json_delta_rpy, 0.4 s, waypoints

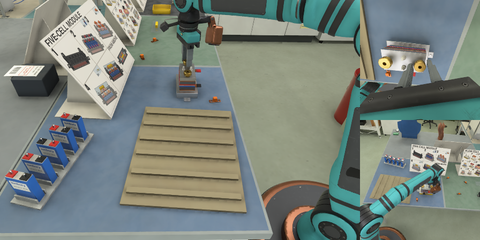R 505 -516 98, -1 0 -100, 23 -97 0, 35. Base. Camera 653 341 541, -11 -75 -65, -99 13 2

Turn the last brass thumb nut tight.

{"arm": {"rotation": {"roll": -0.1, "pitch": -0.3, "yaw": 54.8}}, "base": {"forward": -0.1, "left": 0.1, "turn_left": 0.0}}
